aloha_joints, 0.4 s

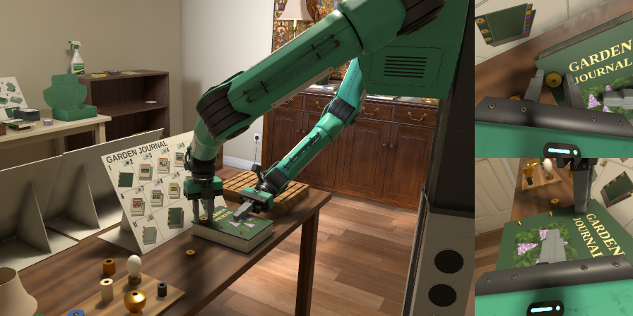R joints 17 31 -70 75 -12 21 -142, 456 -36 60, 39 87 -31, 91 -41 -1, 0. L joints 55 10 -100 64 63 -62 -166, 550 15 63, -1 -1 -100, -76 -65 1, 33. Torso joints 882. Base. Camera 131 1123 612, 26 -92 -29, -96 -28 3
[0.959, 0.178, -1.743, 1.124, 1.107, -1.083, -2.894, 0.30, 0.295, 0.541, -1.215, 1.309, -0.201, 0.363, -2.486, 0.00, 0.882, 0.000, 0.000, 0.000]

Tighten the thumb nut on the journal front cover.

[0.892, 0.189, -1.615, 1.127, 1.013, -1.152, -2.147, 0.30, 0.309, 0.538, -1.246, 1.290, -0.208, 0.328, -2.467, 0.00, 0.881, 0.000, 0.000, 0.000]
